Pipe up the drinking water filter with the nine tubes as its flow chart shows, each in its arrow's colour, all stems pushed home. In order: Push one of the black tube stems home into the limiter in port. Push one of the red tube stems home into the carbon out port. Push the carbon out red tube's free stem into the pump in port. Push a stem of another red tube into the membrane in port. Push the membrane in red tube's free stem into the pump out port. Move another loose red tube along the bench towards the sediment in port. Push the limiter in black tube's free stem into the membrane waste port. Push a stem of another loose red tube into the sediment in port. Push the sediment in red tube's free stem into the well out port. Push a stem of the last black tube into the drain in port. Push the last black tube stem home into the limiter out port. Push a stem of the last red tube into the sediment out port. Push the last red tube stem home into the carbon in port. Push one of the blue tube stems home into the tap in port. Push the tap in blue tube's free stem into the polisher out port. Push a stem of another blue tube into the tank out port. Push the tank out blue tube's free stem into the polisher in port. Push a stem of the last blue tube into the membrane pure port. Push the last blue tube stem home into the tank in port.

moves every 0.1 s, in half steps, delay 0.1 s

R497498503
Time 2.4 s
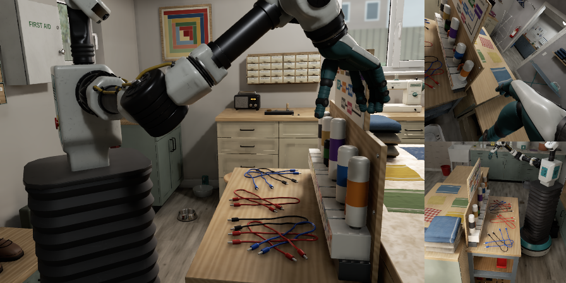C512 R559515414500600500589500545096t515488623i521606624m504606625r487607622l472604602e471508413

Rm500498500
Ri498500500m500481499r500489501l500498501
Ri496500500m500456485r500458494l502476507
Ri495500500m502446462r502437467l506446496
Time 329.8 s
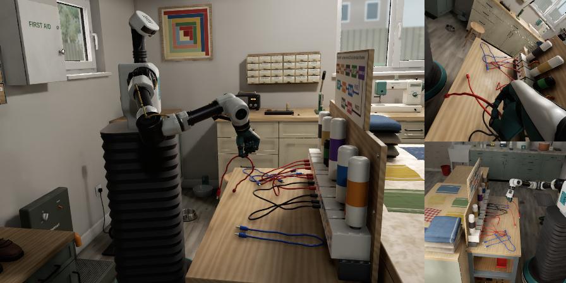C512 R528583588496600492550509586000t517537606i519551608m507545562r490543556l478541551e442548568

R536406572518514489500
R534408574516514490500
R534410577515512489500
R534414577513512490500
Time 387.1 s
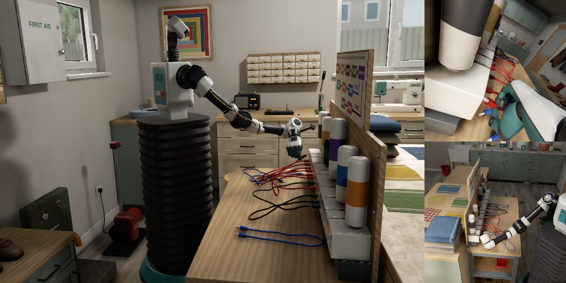C512 R609622694513596474464480409000t518538605i519553607m506545562r490543555l478542551e533568717

R474496506
R478494505
hold
hold
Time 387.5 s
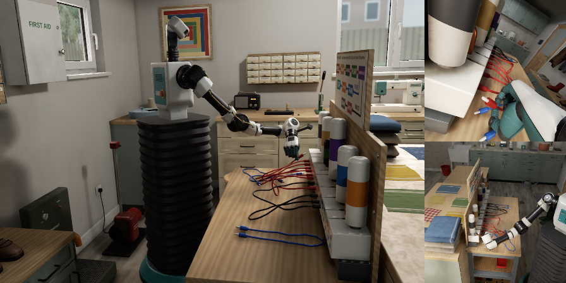C512 R605622695513596474465480409000t518538605i519553607m506545562r490543555l478542551e530572716

R497496500
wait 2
R485494505500498500500
R471492512500496500500
R453490521503488500500
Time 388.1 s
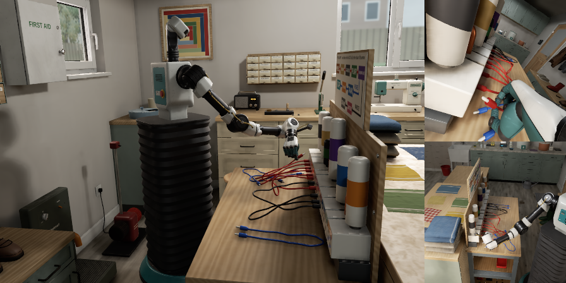C512 R604622695513596474465480409000t518538605i519553607m506545562r490543555l478542551e529573715

R443490527504482501500
R435496534507470501500
R432502537512460502500
R435510534513454503500
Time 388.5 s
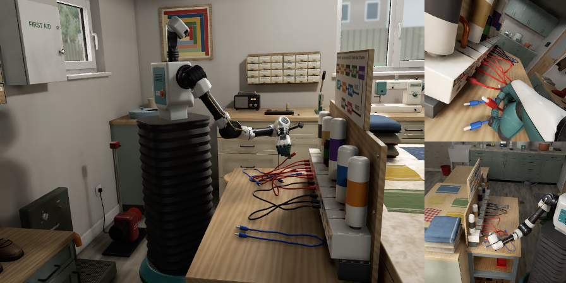C512 R595621700515596478475482405000t518538605i519553607m506545562r490543555l478542551e517581711

R438516529515452507500
R443530527512456513500
R447544526512460520500
R459558520506476524500
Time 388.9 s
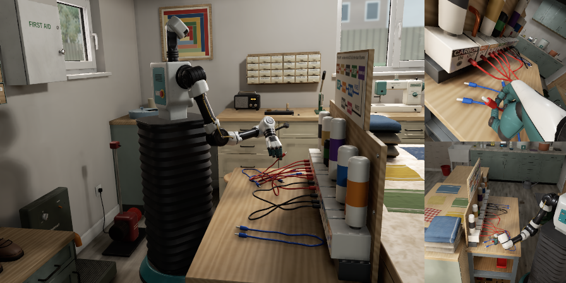C512 R583624706515598492506491401000t518538605i519553607m506545562r490543555l478542551e500589706

R474562512501490524500
R485556505496500523500
R493542502497502519500
R497522500
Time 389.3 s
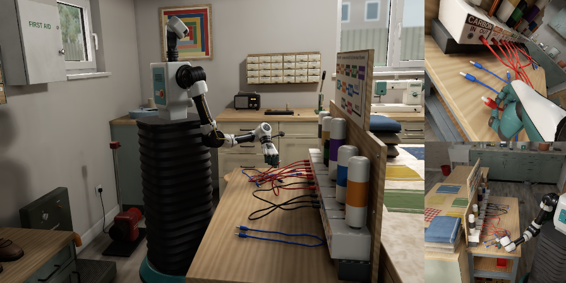C512 R577636709501600495518495402000t518538605i519553607m506545562r490543555l478542551e497590707

R500506500499500504500
hold
hold
hold
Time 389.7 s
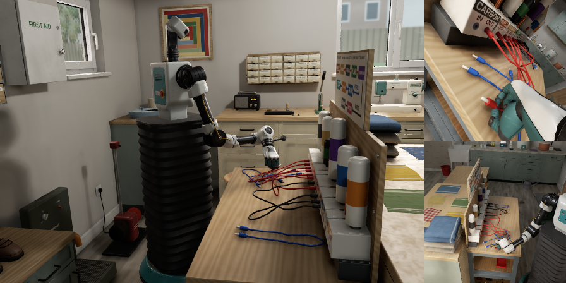C512 R576639709495600494518495402000t518538605i519553607m506545562r490543555l478542551e498589708

hold
hold
R499498502
R500498503
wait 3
Ri506476480l500499500
Rt502518488i504484487m500500502r500499502l500499501
Rt500503498i500501497m500499506r500499504l501498503
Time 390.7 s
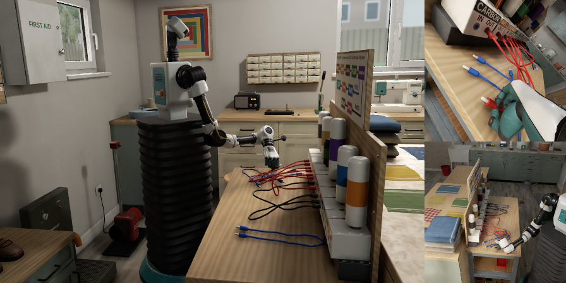C512 R577639709495600494518495402000t518538605i519553607m506545562r490543555l478542551e499589708

Rt499489501i498514501m500497508r500498508l501499505
Rt500489501i498516501m500499508r500499505l501499504
Rt500486502i498515501
Rt500494501i499506500m500501504r500500502l500500502
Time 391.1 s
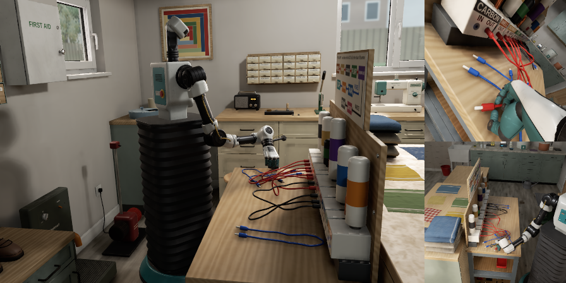C512 R577639709495600494518495402012t517528606i517567608m506543572r490541562l478540556e499589708

Rt500498500i500500501m500500502l500500502
Rt500501500i500498500r500500502
Rr500500502l500500502
hold
Rr500499501
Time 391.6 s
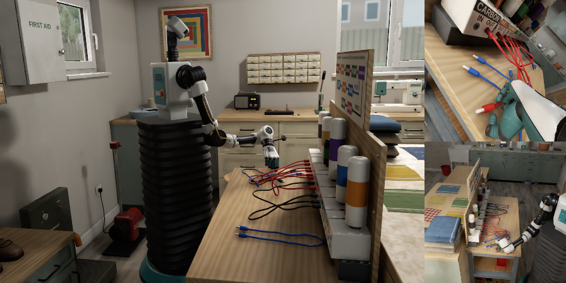C512 R577639709495600494518495402016t517525606i517569607m506543574r490541565l478540559e499589708

R497494500l501499501
R497482500501498496500
R497468500502494488500
R500456500503488481500
R497450500505482475500
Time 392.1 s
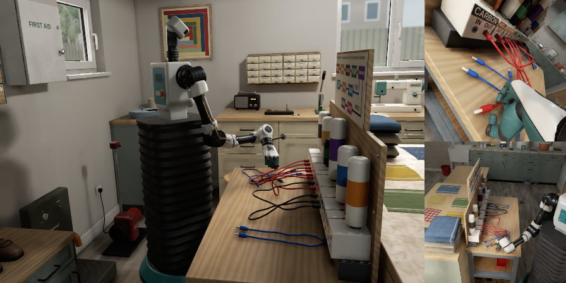C512 R577637709498600494519495402016t517525606i517569607m506543574r490540566l479539560e497590707

R497450500506478474500
R497454500508478475500
R499462502507480480500
R499470502507482482500
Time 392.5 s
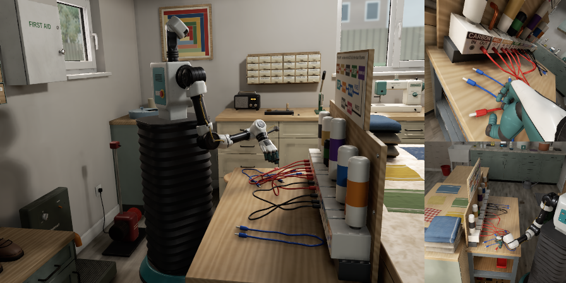C512 R577628709515599499531495405016t517525606i517569607m506543574r490540566l479539560e489591701

R499482502
hold
R499496502500500497500
hold
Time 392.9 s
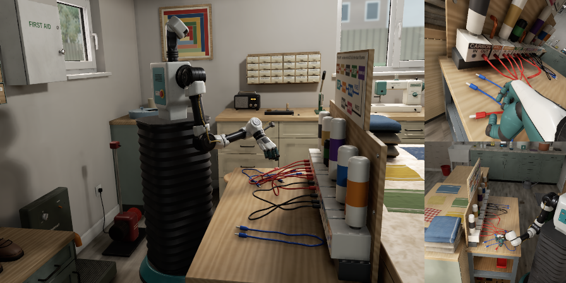C512 R577624709522597504538495407016t517525606i517569607m506543574r490540566l479539560e485592697

hold
hold
R502498501500488503500t500502499i500498499
R502498501498476506500t501511496i502490496m500500498r500501498l500500498
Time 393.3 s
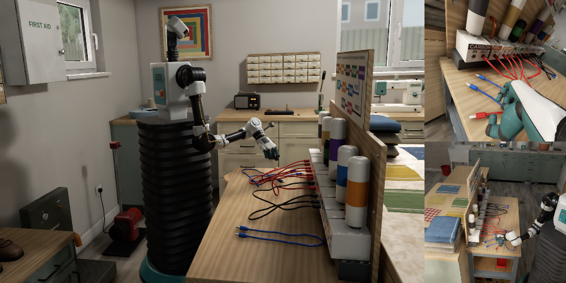C512 R577624709523597504538495408016t517525606i517569607m506543574r490540566l479539560e484592697

R500498500496460507500t500504499i500497499m500500499r499500500l500500499
R500498500495452509500t501511496i502490496m500500498r500500498l500500498
R500496500494442508500t500498501i500499501m500500501r500500501l500500501
R502498501492438509500t500505498i501493498m500500499r500501498l500500499
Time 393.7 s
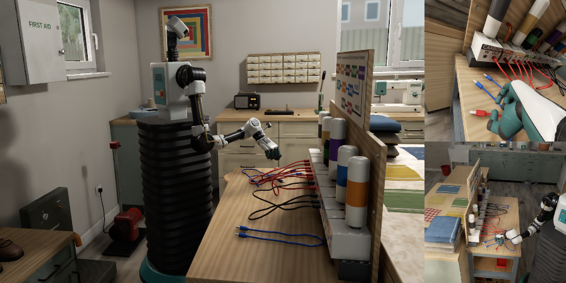C512 R577624709517598507561495421002t518535603i519560604m506543572r490540564l479539558e482591691

R500498500492436509500t499493503i498506503m500500502r500500502l500500501
R502498501491436508500i499506503
R502496501490436505500
R503498503490436505500t500498501
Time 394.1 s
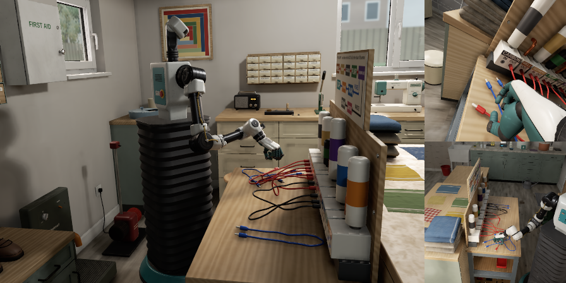C512 R577625709509599506588495453009t517530606i518564607m506543574r490540566l478539559e481588680

R502496501489436504500
R502498501489434504500
R502498501487436502500
R503498503489436501500
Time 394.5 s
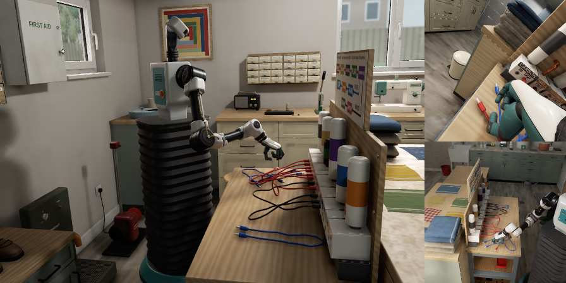C512 R578625709504600501600496494011t517529606i518565608m506543574r490540566l478539559e483582666

R502498504488436498500
R502498504488436498500
R502498504490436497500
R502498504490434497500
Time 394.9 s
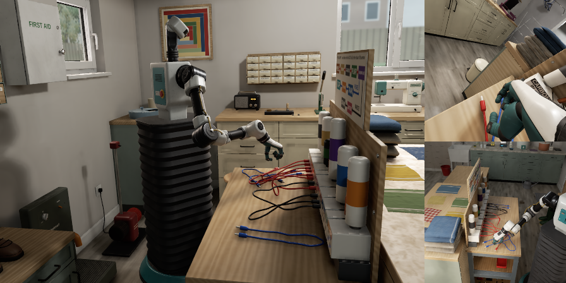C512 R578625709506600495593496536011t517529606i518565608m506543574r490540566l478539559e487575655

R502498504491436495500
R500498503490436494500
R502498504491436492500
R500498503492434491500
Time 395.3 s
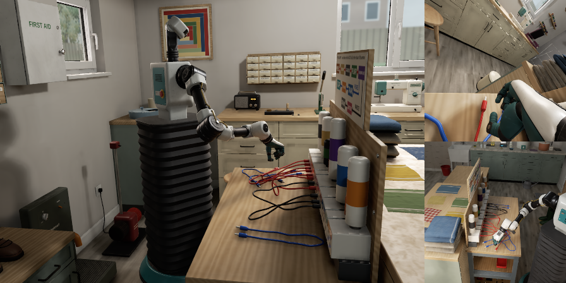C512 R579625709513599492566497575011t517529606i518565608m506543574r490540566l478539559e495563645

R500498503494436492500
R500498503495436490500
R502498504496436489500
R502498504496434489500
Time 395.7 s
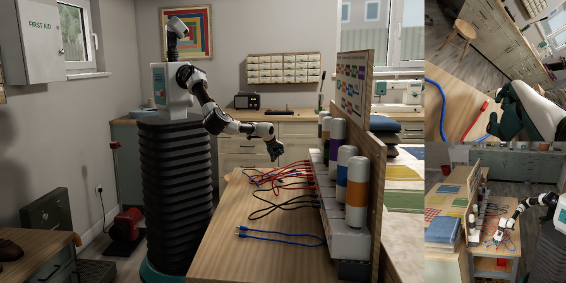C512 R579625709521598495534497594011t517529606i518565608m506543574r490540566l478539559e501556642

R500498503496434489500
R499498504499434489500
R499496504502436488500
R499496504502436488500
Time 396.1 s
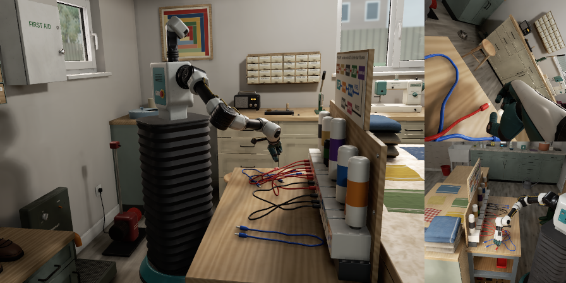C512 R580625710529596505492498600011t517529606i518565608m506543574r490540566l478539559e508551642

R497498503502434488500
R497498503503434490500
R499498504505436491500
R500498503505442491500
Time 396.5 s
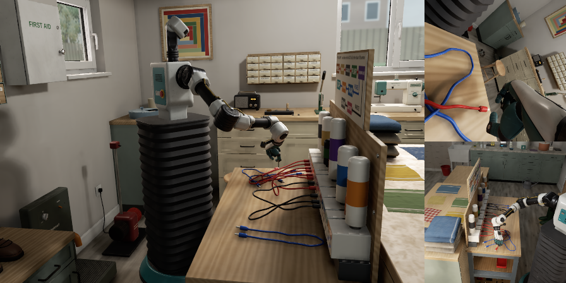C512 R580625711531593519451498587011t517529606i518565608m506543574r490540566l478539559e512553646

R500498503506450492500
R499498502505456494500
R499498502504466495500
R499498502503474497500
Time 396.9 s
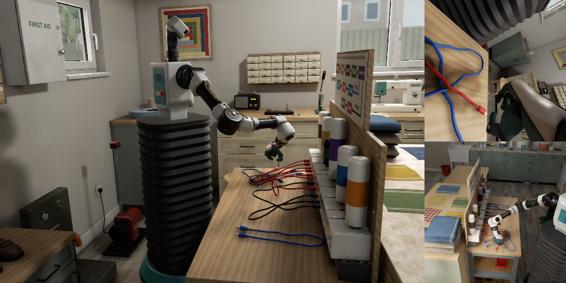C512 R580625711527590534424498565011t517529606i518565608m506543574r490540566l478539559e516560654

hold
R499498502500494500500
hold
hold
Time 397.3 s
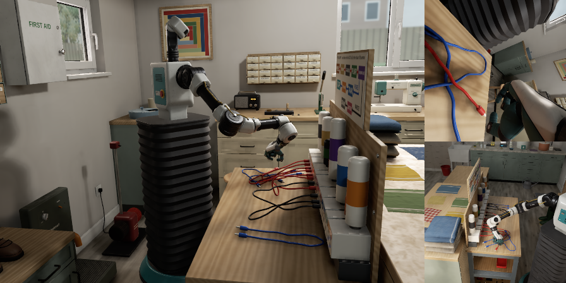C512 R580625712525590536420498560011t517529606i518565608m506543574r490540566l478539559e517561656

hold
R496518499503500497500
R494540495505500494500
R492556494508500494500
R494556495508500494500
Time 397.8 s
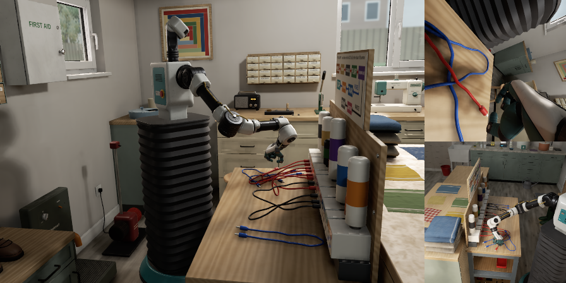C512 R579629711526589538420498560011t517529606i518565608m506543574r490540566l478539559e516563657

R497548497505500494500
R497540500
R499522502
hold
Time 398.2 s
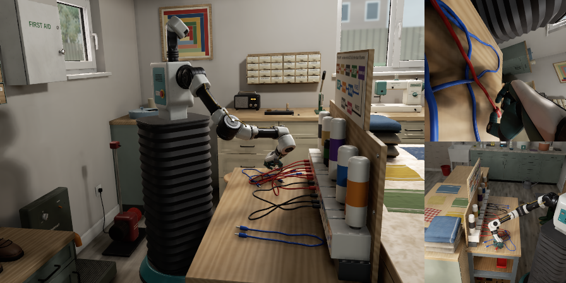C512 R579638710529586541420499560011t517529606i518565608m506543574r490540566l478539559e515567661

hold
Rt501505501i500496501
hold
Rt501504500
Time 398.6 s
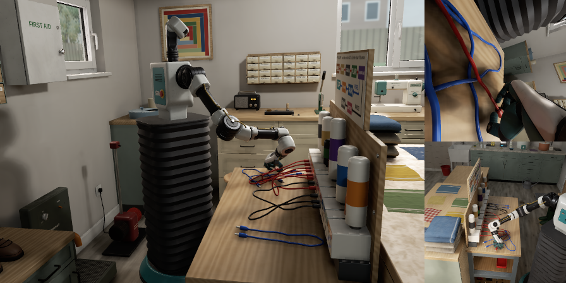C512 R579639710529586541420499560009t517530606i518565607m506543574r490540566l478539559e515568662

R498502499i501495500
Rt500501500
Rt500502500i500495500
Ri500496501
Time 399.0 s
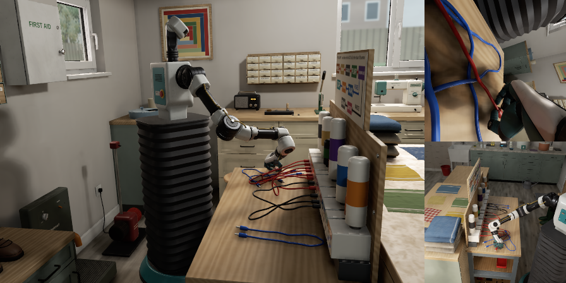C512 R579639711529586541420499560003t517534606i518560607m506543574r490540566l478539559e515568662

Rt500502500i500496501
Rt500503501i500496501
Ri500496500
Rt501503500i501496500
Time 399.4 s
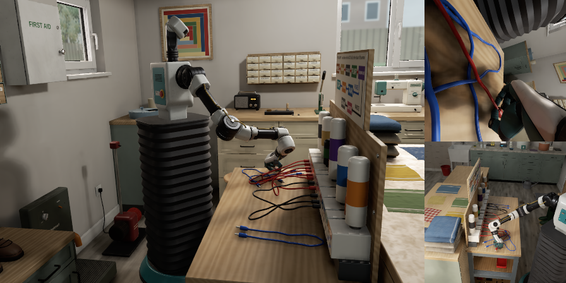C512 R579639710529586541420499560000t517536606i519556607m506543574r490540566l478539559e514568661

Ri501495500
Rt501504500i500500501
Ri499500500
Rt500500499
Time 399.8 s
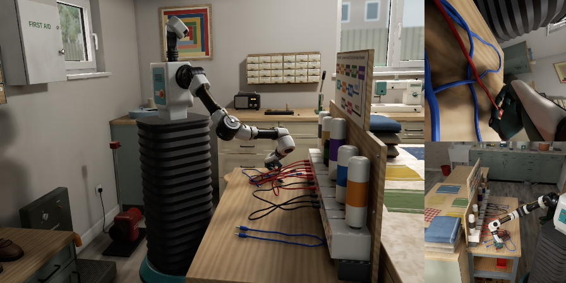C512 R579639710529586541420499560000t517538607i519556608m506543574r490540566l478539559e515568661

Rt501506496i501492496m500500499r500500498l501500499
Rm500500497r500500497l501500498
Rt501507496i501491496
Rt501508496m500500497r500501498l500501498
